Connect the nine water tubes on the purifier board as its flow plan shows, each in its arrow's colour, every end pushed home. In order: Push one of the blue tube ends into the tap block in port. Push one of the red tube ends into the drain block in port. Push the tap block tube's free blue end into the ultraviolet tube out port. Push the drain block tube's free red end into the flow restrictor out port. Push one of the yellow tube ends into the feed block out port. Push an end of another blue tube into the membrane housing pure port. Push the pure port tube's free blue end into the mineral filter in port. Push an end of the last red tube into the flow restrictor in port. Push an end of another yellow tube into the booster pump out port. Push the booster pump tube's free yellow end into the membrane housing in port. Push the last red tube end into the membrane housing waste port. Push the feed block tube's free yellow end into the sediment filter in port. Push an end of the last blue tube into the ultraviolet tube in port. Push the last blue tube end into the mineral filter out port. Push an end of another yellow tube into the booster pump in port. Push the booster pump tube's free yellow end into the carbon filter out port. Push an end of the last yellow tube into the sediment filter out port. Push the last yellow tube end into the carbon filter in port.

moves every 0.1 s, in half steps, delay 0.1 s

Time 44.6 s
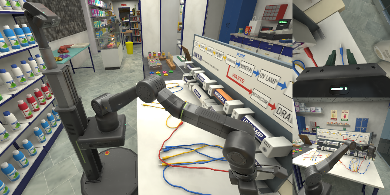C530 R585647312535593487465500406034e502571386

R498552502502494502500
R496554502502494502500
R496544502
R498530502
R498512504
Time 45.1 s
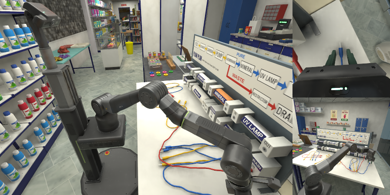C530 R585659312534593489468500405034e505576384

hold
R498498502
R498498502500500500466
hold
hold
hold
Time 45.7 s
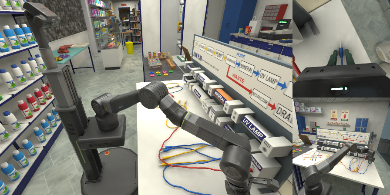C530 R585659312534593489468500405013e505576384

hold
hold
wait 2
R498478502
R496454502
R488426503498498500500
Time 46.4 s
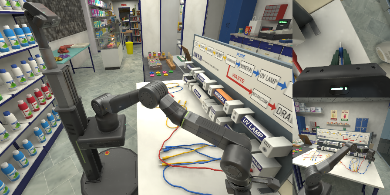C530 R585655312534593489468500405012e504574384

R478408506
R453402511496496502500
R433404517492490501500
R426406529490484503500
R435408540488478503500
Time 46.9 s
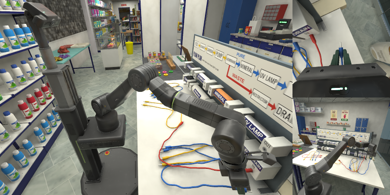C530 R570627317534593485478493403012e491553392

R464416556482470503500
R499424568478464502500
R540432565480470503500
R571440551486478501500
R582462534490484499500
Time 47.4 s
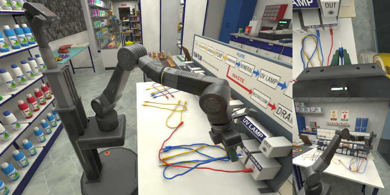C530 R578608332537591480504476403012e486541405

R577484519494492498500
R556502508496496498500
R532508502
R514506501
R506502500
